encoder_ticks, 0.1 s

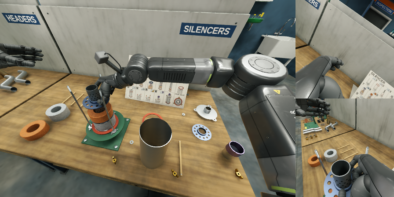R joints 117 21 -98 95 96 -36 68, 505 135 225, -28 59 -76, 91 41 -2, 24, tips 15 19 107, 17 75 108, 5 41 64, -9 38 59, -21 38 54. L joints 68 61 -18 96 89 -60 67, 590 314 367, 32 -88 -34, -94 -34 0, 96, tips 15 17 121, 21 -110 122, 4 -110 123, -13 -110 120, -28 -109 99. Torso joints 177. Base. Head -9 31. Camera 170 -12 506, 74 -14 -66, -16 -99 3
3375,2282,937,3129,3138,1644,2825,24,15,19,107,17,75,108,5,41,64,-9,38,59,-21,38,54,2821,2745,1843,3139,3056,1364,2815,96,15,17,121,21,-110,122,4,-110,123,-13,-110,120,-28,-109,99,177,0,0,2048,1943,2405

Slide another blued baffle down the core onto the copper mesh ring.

3362,2281,912,3140,3104,1674,2847,9,17,35,103,19,59,102,5,40,64,-9,38,58,-20,38,54,2825,2746,1843,3140,3057,1362,2816,96,15,17,121,21,-110,122,4,-110,123,-13,-110,120,-28,-109,99,176,0,0,2048,1943,2405
